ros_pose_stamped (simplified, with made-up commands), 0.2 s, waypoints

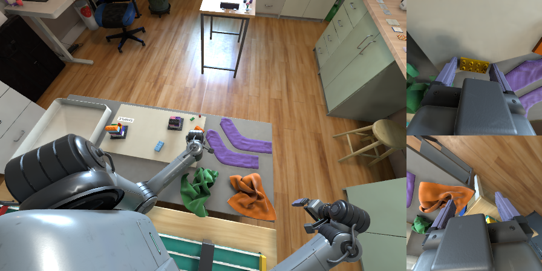R 530 -210 194, 0 0 -100, 0 -100 0, 94. L 361 332 25, 0 0 -100, 97 25 0, 77. Base. Head 53 64. Camera 197 50 910, 26 35 -90, 80 -60 0
right_pose: {position: {x: 0.5301, y: -0.2101, z: 0.1943}, orientation: {x: 1.000, y: 0.000, z: 0.000, w: 0.000}}
right_gripper: {position: 0.0940}
left_pose: {position: {x: 0.3605, y: 0.3316, z: 0.0252}, orientation: {x: -0.611, y: -0.792, z: 0.000, w: 0.001}}
left_gripper: {position: 0.0772}
base: {forward: 0.0000, left: 0.0000, turn_left: 0.000}
head: {pan: 0.933, tilt: 1.114}

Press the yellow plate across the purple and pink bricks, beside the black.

right_pose: {position: {x: 0.5299, y: -0.2101, z: 0.1946}, orientation: {x: 1.000, y: 0.000, z: 0.000, w: 0.000}}
left_pose: {position: {x: 0.3606, y: 0.3315, z: 0.0255}, orientation: {x: -0.611, y: -0.792, z: 0.000, w: 0.001}}
left_gripper: {position: 0.0492}
base: {forward: -0.0001, left: 0.0000, turn_left: 0.000}
